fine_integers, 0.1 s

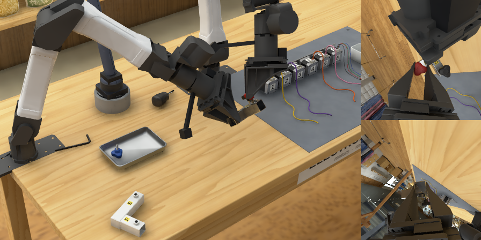R 354 134 97, 42 70 -58, -69 -17 -70, 25. L 348 183 153, 43 -29 -85, -66 55 -52, 27. Camera 1216 -700 986, -63 49 -60, 60 80 2
35397,13354,9734,-18868,11114,-58,2460,34771,18287,15339,-12029,25136,-6759,2710

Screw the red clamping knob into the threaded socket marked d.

35401,13352,9733,-18866,11104,-55,1460,34749,18438,15336,-7362,27632,-3094,2514
